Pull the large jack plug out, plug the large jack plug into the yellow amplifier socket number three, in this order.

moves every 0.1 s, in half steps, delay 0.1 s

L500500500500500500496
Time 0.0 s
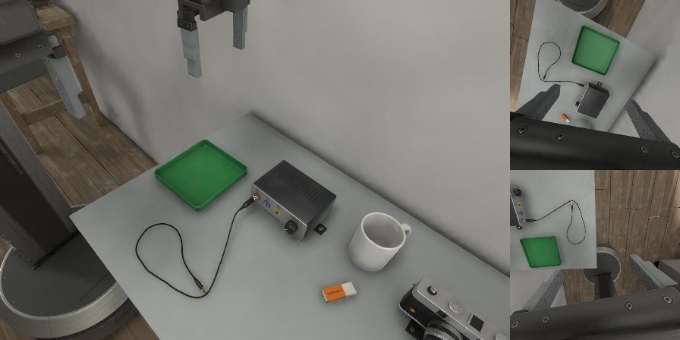C547 R442559311500600500445500416110e372476310 L489564370500600500555500583110e459488426

L496504497502504498500
L493512491505510495489
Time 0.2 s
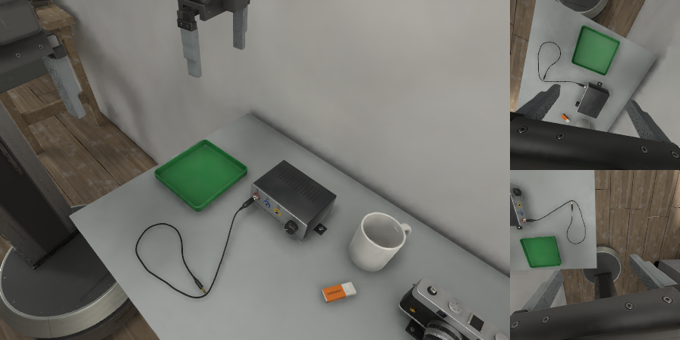C547 R442559311500600500445500416110e372476310 L489564370500600500555500583107e459488426

L490520484507518491500
L487528480510524489493
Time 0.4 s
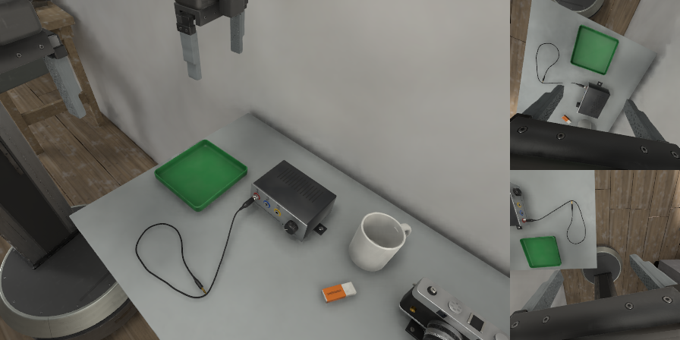C547 R442559312500600500445500416110e372476310 L488566369502600502559497581099e459488424

L485534478510530487500
L485536476512532486492
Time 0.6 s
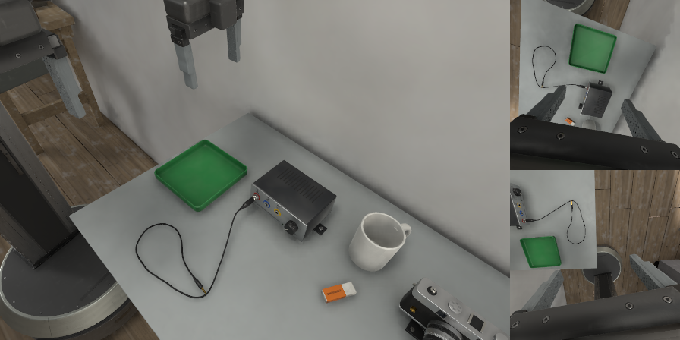C547 R442559311500600500445500416110e372476310 L487569367507600506566491574092e459489421

L485536476512532484500
L486538474512532484492
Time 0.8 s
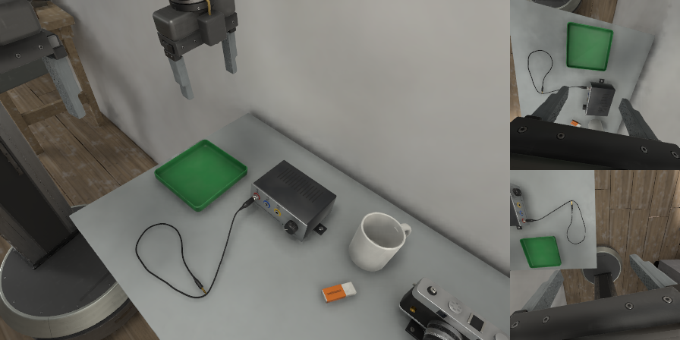C547 R442559311500600500445500416110e372476310 L486573364513599509574484565084e458489417

L488538474512532486500
L489540476512532486493e485504451
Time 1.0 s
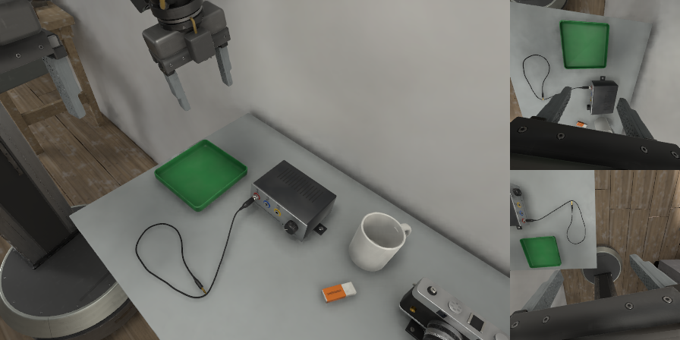C547 R442559311500600500445500416110e372476310 L484577361520597511580477555076e457490413

L491540477512532486500
L491540477512532484492
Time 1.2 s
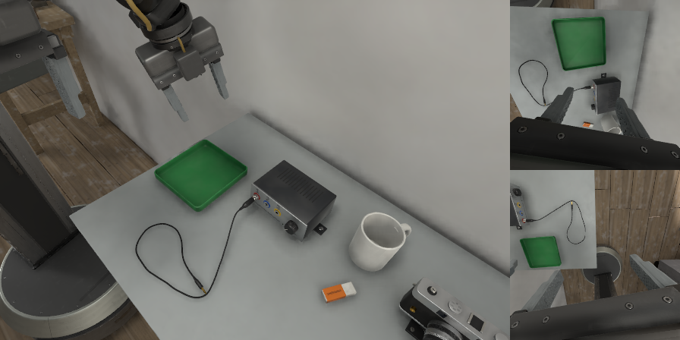C547 R442559311500600500445500416110e372476310 L483581359527595513584470545069e456490408

L491542477512532484500
L493542477512532486492
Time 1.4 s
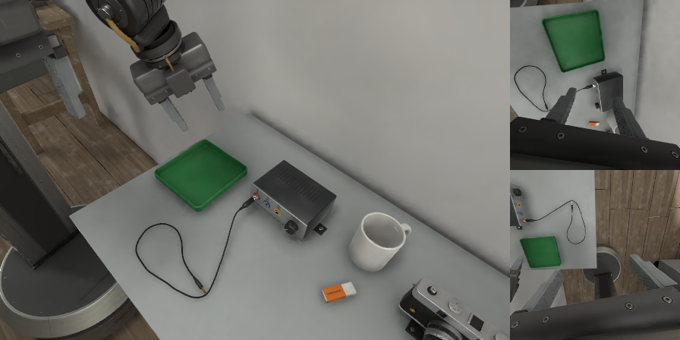C547 R442559311500600500445500416110e372476310 L482585356534593514587463533061e454491402

L495544477512532486500
L499542478512532484493
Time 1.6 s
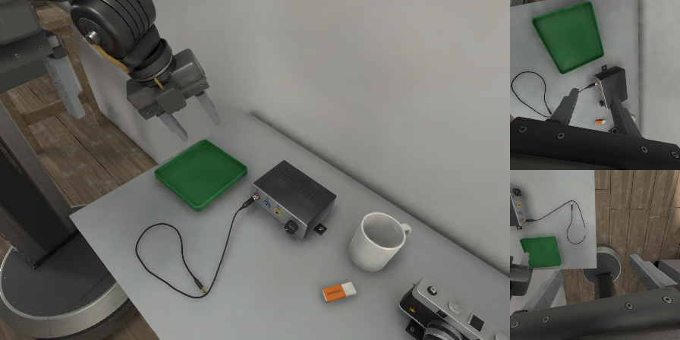C547 R442559311500600500445500416110e372476310 L482590354540590514588458521053e453493397

L501544480512534484500
L501544480512534486492
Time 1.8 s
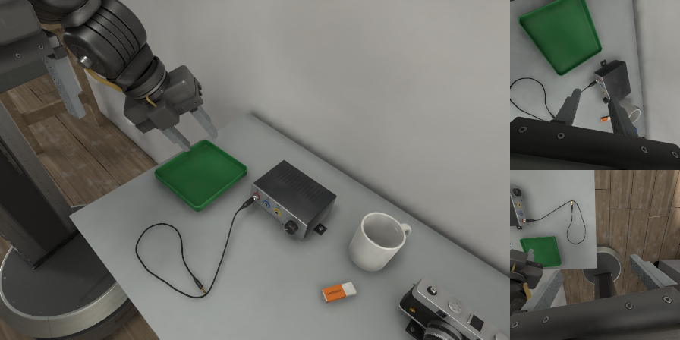C547 R442559311500600500445500416110e372476310 L482594352547587513587452508047e452496392

L503546480512532486500
L506546483512532484500
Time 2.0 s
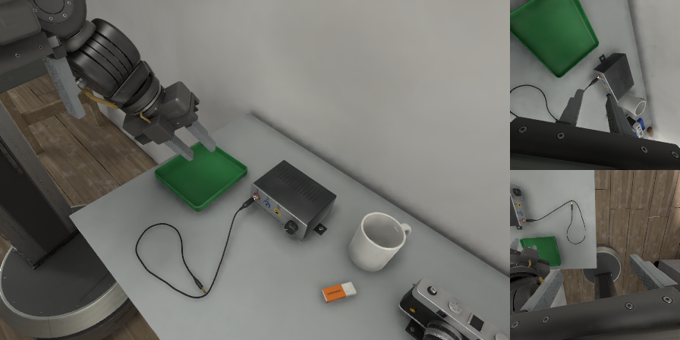C547 R442559311500600500445500416110e372476310 L482599350553584511585447495039e451499388

L508546483512532484500e503544464
L510546485512532486500e514552474
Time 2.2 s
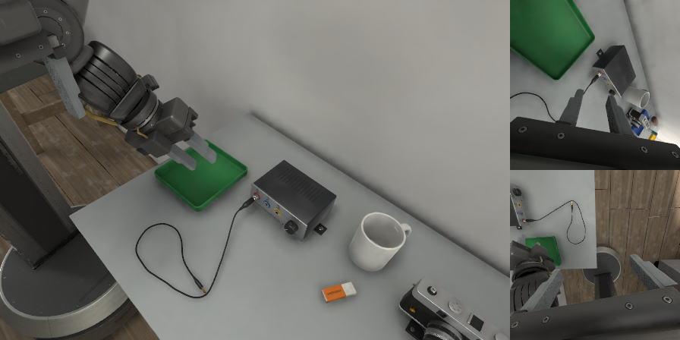C547 R442559311500600500445500416110e372476310 L483604348559580508580443483039e450502383

L514546488512532486500e514552476
L516546490512532484497e508548475
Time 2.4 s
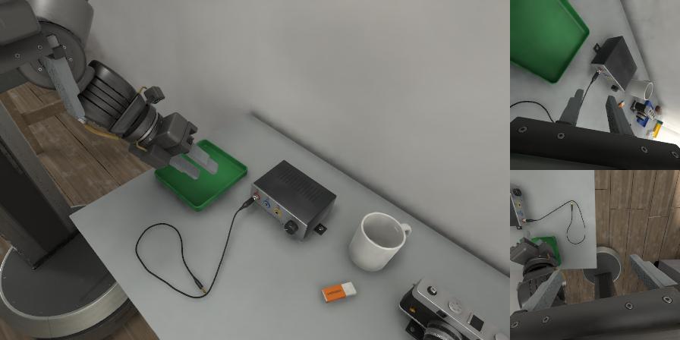C547 R442559311500600500445500416110e372476310 L484609346564577505575440471039e451508380

L516542490512530486500e501542476
L515538492510528485500e508540485
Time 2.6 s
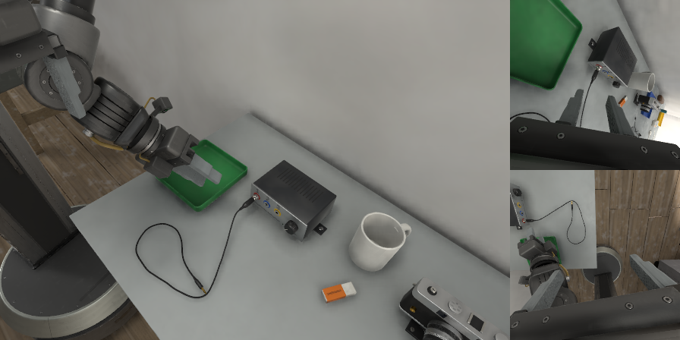C547 R442559311500600500445500416110e372476310 L486614345568573500567438460039e452513377

L515530494508524489500e517538496
L512524498507518491500e520534503
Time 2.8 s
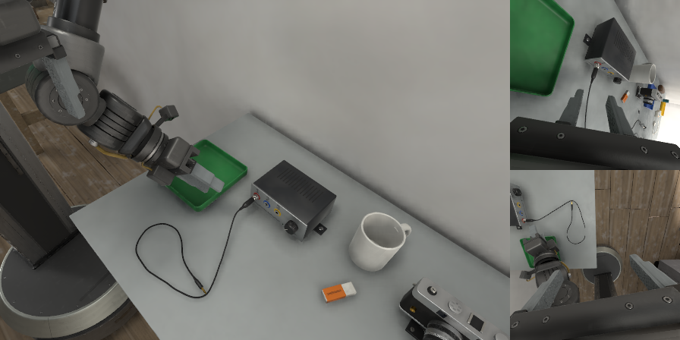C547 R442559311500600500445500416110e372476310 L487618344572570496560436451038e453517375

L508514499505510495500
hold
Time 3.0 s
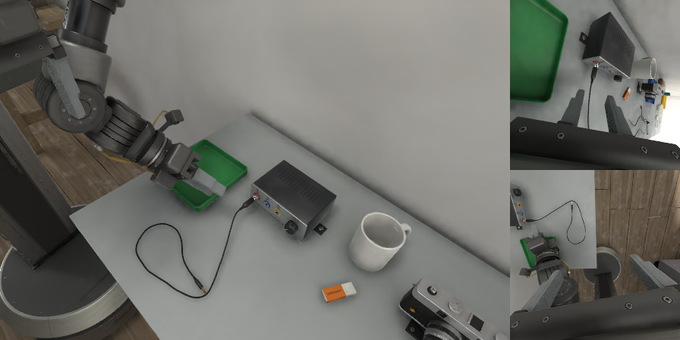C547 R442559311500600500445500416110e372476310 L489620344573568494555436447036e455521376

L500498500
hold
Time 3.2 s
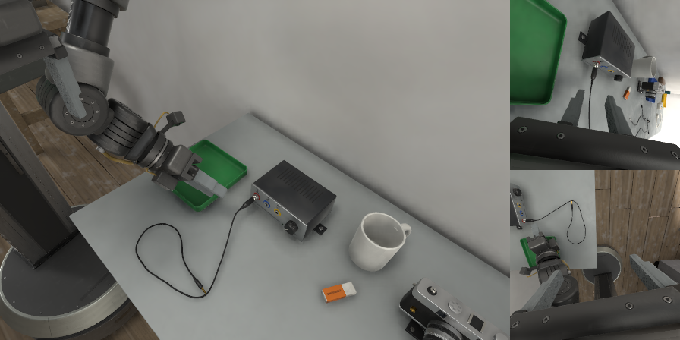C547 R442559311500600500445500416110e372476310 L489620344573568493554436446036e455522375

hold
hold
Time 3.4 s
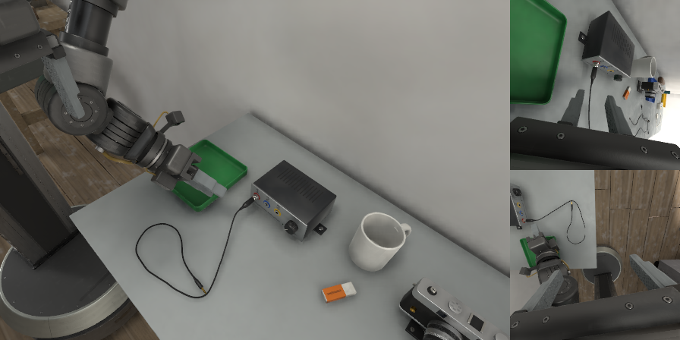C547 R442559311500600500445500416110e372476310 L489620344573568493554436446036e455522376

hold
L500500500
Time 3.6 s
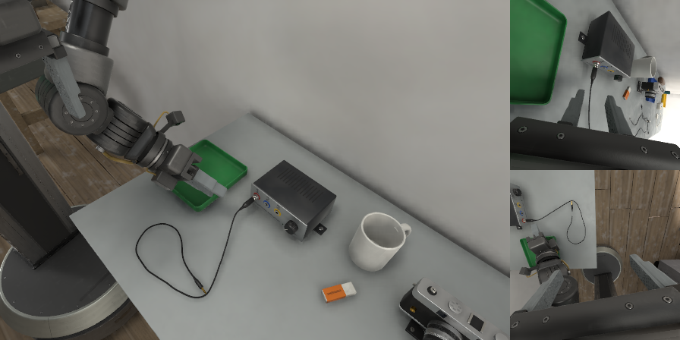C547 R442559311500600500445500416110e372476310 L489620344573568493554436446036e455522376

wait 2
L502502500498502502500
L514516502493508507500e539514540
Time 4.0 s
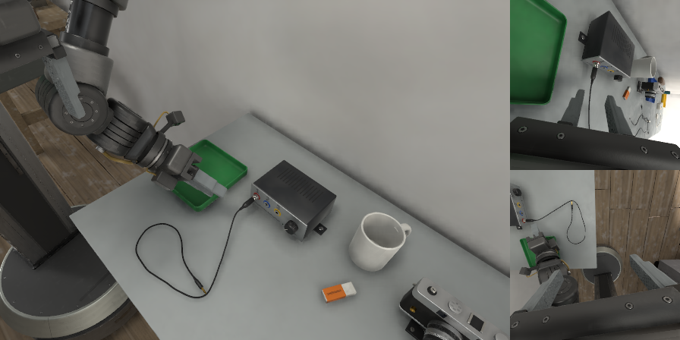C547 R442559311500600500445500416110e372476310 L489620344573568493554436446036e455522376

L530532504488514512497e573528581
L549546509486518514500e593550614
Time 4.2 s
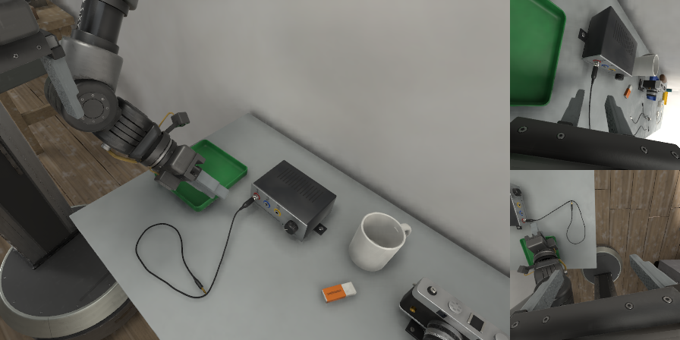C547 R442559311500600500445500416110e372476310 L491622344571570489555436446036e458523379

L561552513484518514500e594568635
L561546513486514510500e574574620
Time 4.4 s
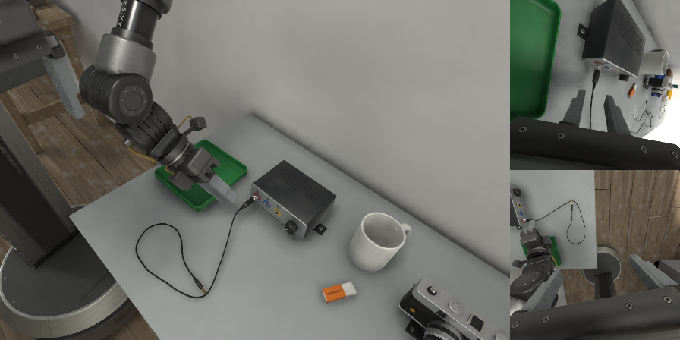C547 R442559311500600500445500416110e372476310 L496627345566573481555436445033e468528389

L555538512491508505494e551570598
L541528508e529556563
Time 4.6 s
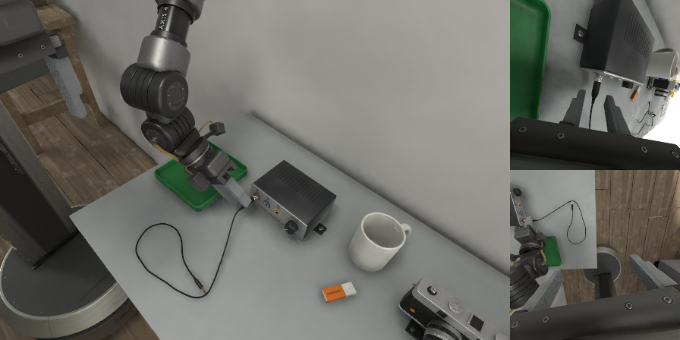C547 R443559312500600500445500416110e372476310 L503632346563574476554436446027e476535402

L530520504498502500496e517540539
L516512502e509524521
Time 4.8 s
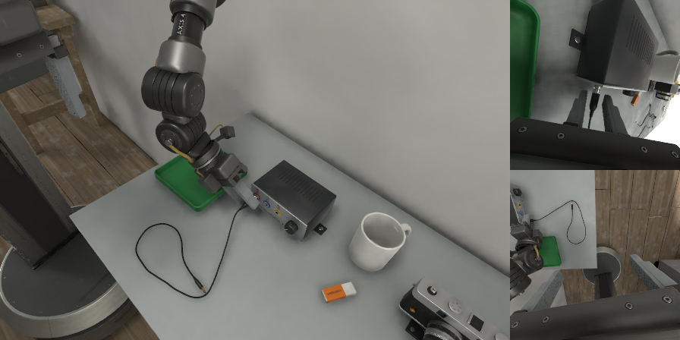C547 R442559311500600500445500416110e372476310 L506635347562574475554436446022e479541409

L510506503e506516517
Le503508508
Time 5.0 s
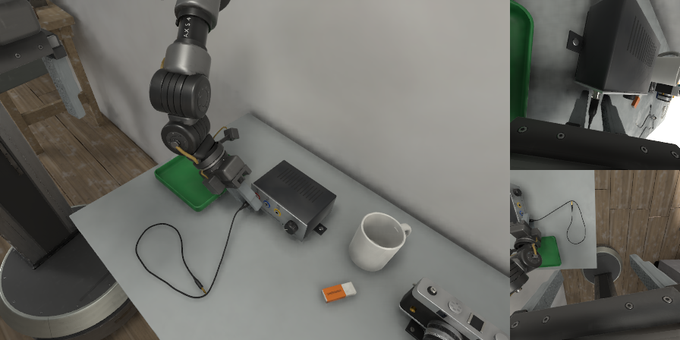C547 R442559311500600500445500416110e372476310 L508636347562574474554436446023e480544411

L500500500500500500500
hold
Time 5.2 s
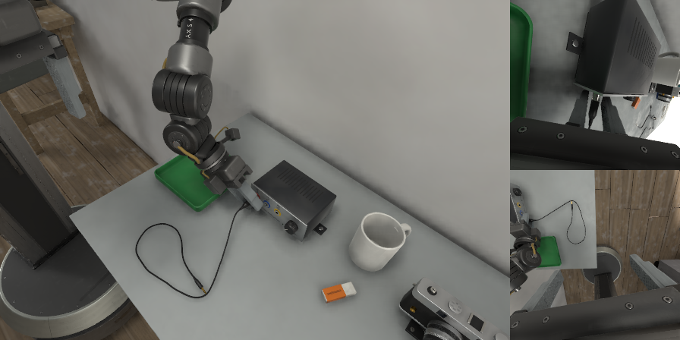C547 R442559312500600500445500416110e372476310 L508636347562574474554435446023e480545413

L500498498500500500478
hold
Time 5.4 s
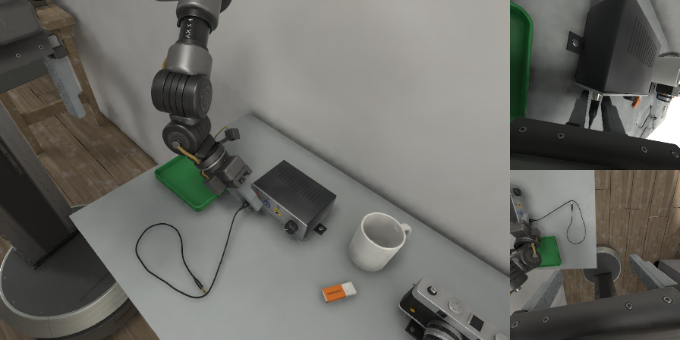C547 R442559311500600500445500416110e372476310 L508636347562574474554436446023e480545412

L500500500
hold
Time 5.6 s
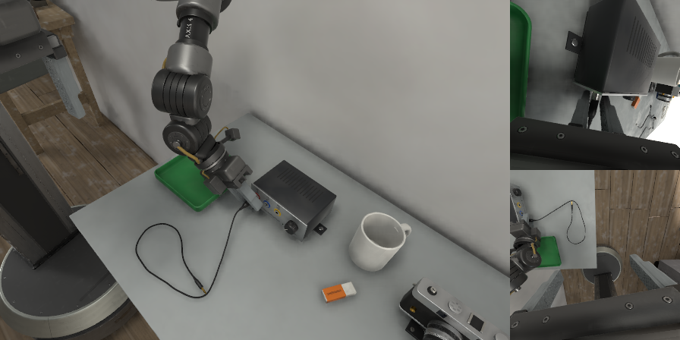C547 R442559311500600500445500416110e372476310 L508636347562574474554436446013e480545412

hold
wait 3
L495500493
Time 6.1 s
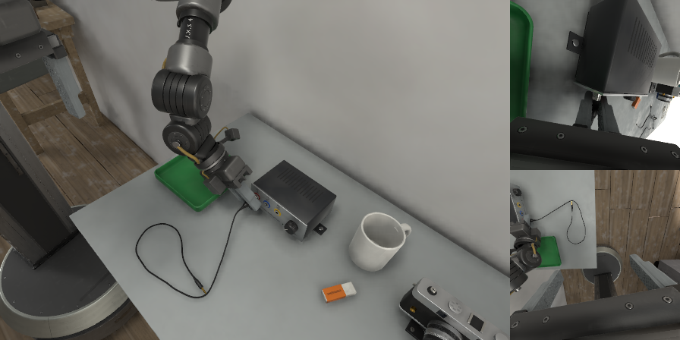C547 R442559311500600500445500416110e372476310 L508636347562574474554436446011e480545412

L488500486
L477500477
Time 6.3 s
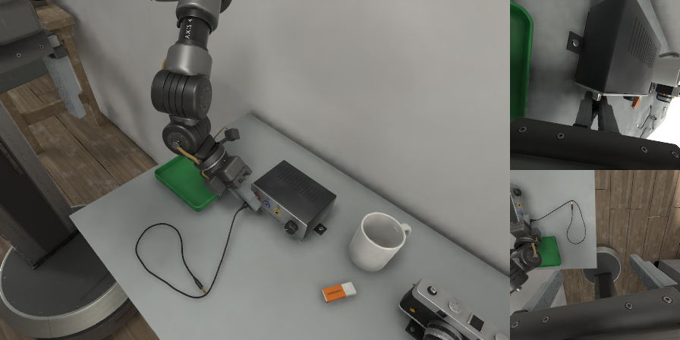C547 R442559312500600500445500416110e372476310 L508636347563574475554436446011e480545412

L468500467
L465500465
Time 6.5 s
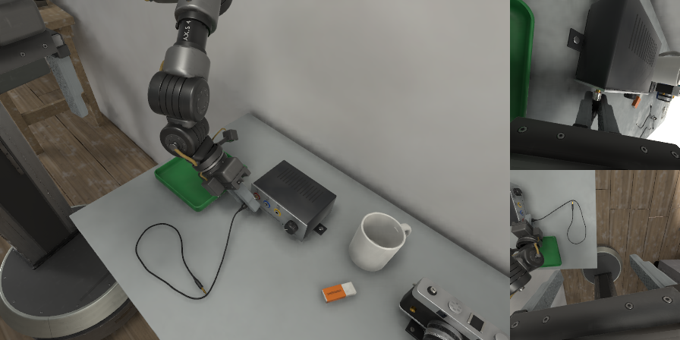C547 R443559312500600500445500416110e372476310 L507636346563574475554435446011e479546410

L465500465
L477500475
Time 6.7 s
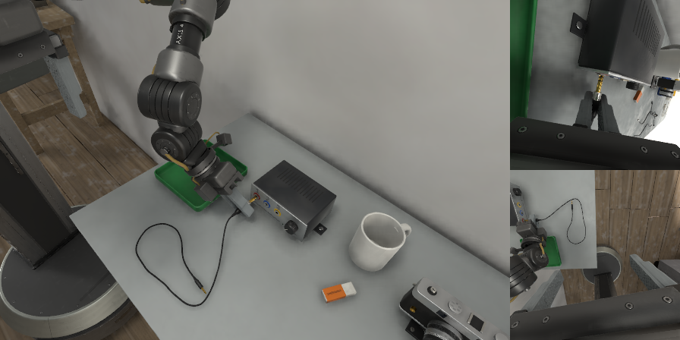C547 R442559311500600500445500416110e372476310 L503636342562574474554435446011e479546407

L490502484
L505500482
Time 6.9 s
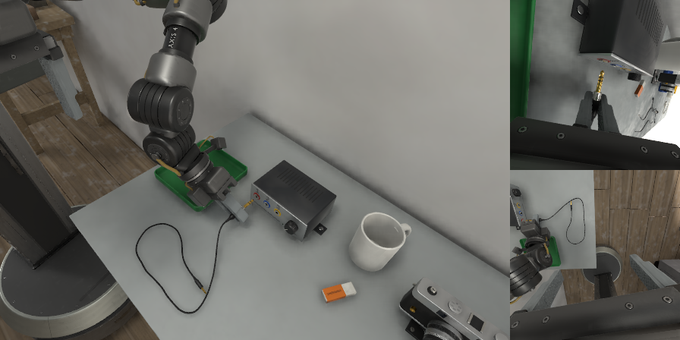C547 R442559311500600500445500417110e372476310 L501636339562574474554435446011e478547404

R500500502 L516500476
L527498467
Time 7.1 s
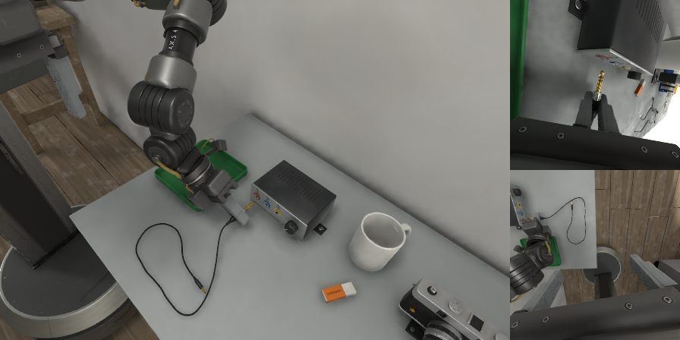C547 R442559312500600500445500416110e372476310 L502637338562574474554436446011e477547402

L533498464
R500500500 L537498469e494502485
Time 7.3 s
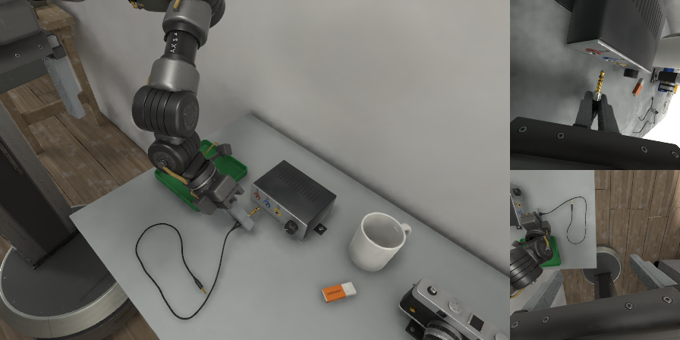C547 R442559311500600500445500416110e372476310 L505636334562574474554436446011e476548401

L533500478e495502489
L526500490e499502496
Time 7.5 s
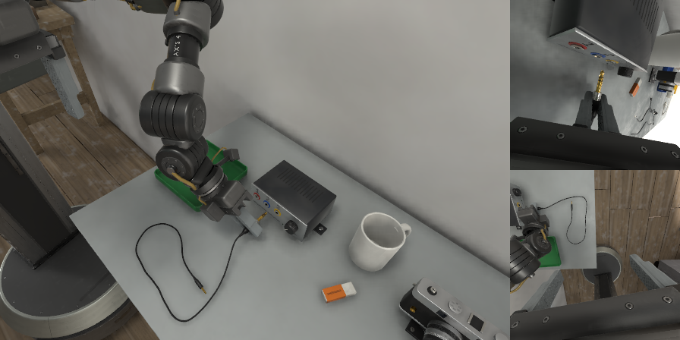C547 R442559311500600500445500416110e372476310 L509636331562574474554436446011e476548399

L518500499e502502502
L510498501e501500506
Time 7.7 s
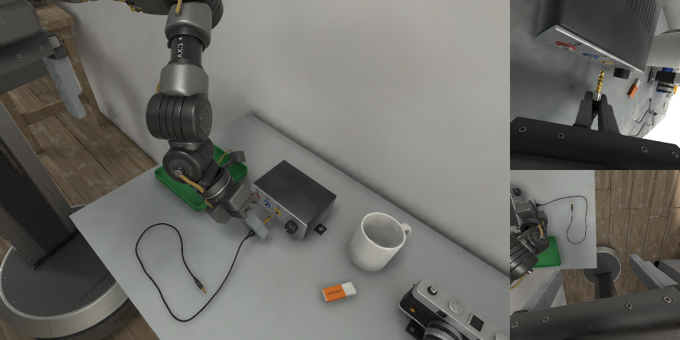C547 R442559311500600500445500416110e372476310 L512637330562574474554436446011e475548399

Le502500502
hold
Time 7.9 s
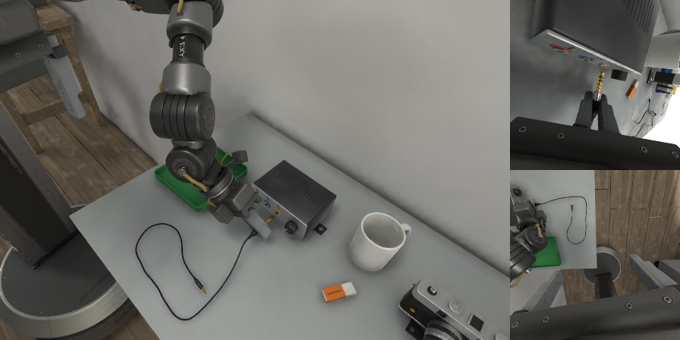C547 R442559311500600500445500416110e372476310 L513636330562574474554436446011e476548399

hold
R500498500
L500498502
L503498505
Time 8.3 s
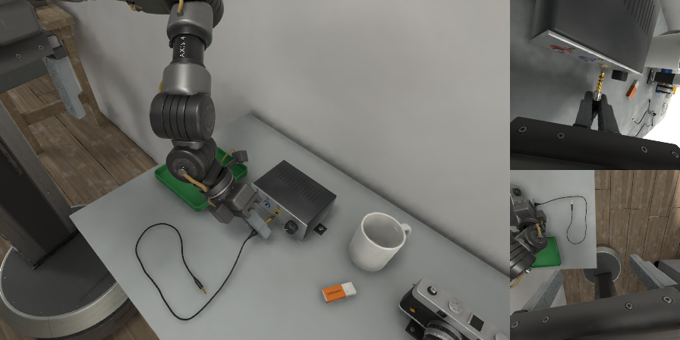C547 R442559311500600500445500416110e372476310 L513636330562574474554436446011e476548399

L507498509
L511500510
